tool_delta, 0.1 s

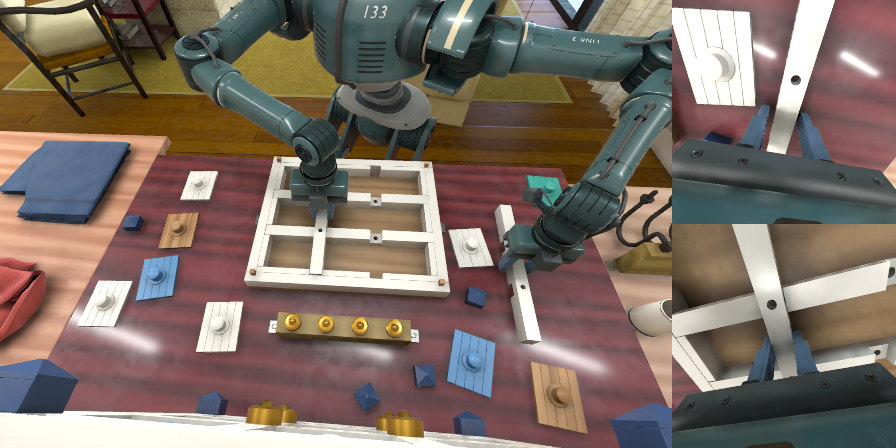R -42 558 385, -1 100 0, 100 1 -7, 23. L 360 578 261, 0 100 1, 99 1 -13, 38. Base. Camera 599, -2 84 54, 100 2 0

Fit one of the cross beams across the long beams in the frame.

R500500506500500500477 L500500500
